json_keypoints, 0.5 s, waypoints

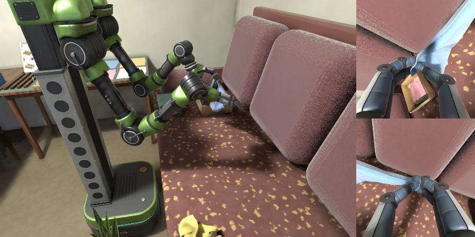R 631 -284 1006, 88 7 -47, 26 -89 37, 0, tips 0 -2 143, 12 1 146, -12 2 147. L 628 -62 1004, 85 1 -53, -46 -50 -73, 0, tips 0 7 143, 12 -8 145, -12 -8 145. Base. Camera 322 -1043 1454, 9 83 -55, 99 -14 -5
{"right": {"points": [525.1, -292.8, 1061.8, 628.3, -275.3, 1002.3, 633.6, -293.2, 1009.6], "thumb": [0.0, -2.1, 143.3], "index": [11.5, 1.5, 145.9], "middle": [-11.5, 2.1, 146.9]}, "left": {"points": [526.6, -62.5, 1068.4, 623.5, -66.6, 997.1, 632.7, -56.5, 1011.7], "thumb": [0.0, 7.1, 143.1], "index": [11.5, -7.6, 145.2], "middle": [-11.5, -7.8, 145.1]}, "base": [0.0, 0.0, 0.000]}

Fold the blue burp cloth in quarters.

{"right": {"points": [525.1, -291.9, 1061.8, 628.3, -274.4, 1002.2, 633.6, -292.2, 1009.5], "thumb": [0.0, 19.9, 129.6], "index": [11.5, -17.1, 134.8], "middle": [-11.5, -18.2, 134.7]}, "left": {"points": [526.9, -66.1, 1068.0, 623.5, -55.1, 997.0, 632.0, -46.2, 1012.8], "thumb": [0.0, 7.9, 143.8], "index": [11.5, -7.0, 145.5], "middle": [-11.5, -6.8, 145.0]}, "base": [0.1, 0.0, 0.000]}
